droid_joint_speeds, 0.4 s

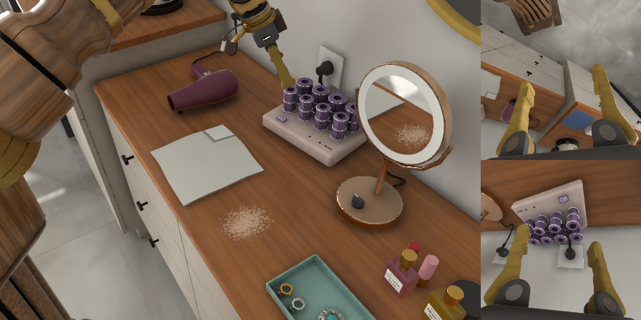R joints 120 29 18 70 113 53 -88, 595 -457 179, 15 -38 -91, 93 37 0, 100. L joints 119 45 71 118 108 83 -111, 398 181 275, 0 0 -100, 0 100 0, 100. Torso joints 433. Camera -177 -562 622, 71 19 -68, 23 -97 -4

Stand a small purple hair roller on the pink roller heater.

[0.40, 0.05, -0.15, 0.62, -0.19, -0.04, 0.36, 0.00, 0.00, 0.00, 0.00, -0.01, 0.00, 0.00, 0.00, 0.00, 0.000]
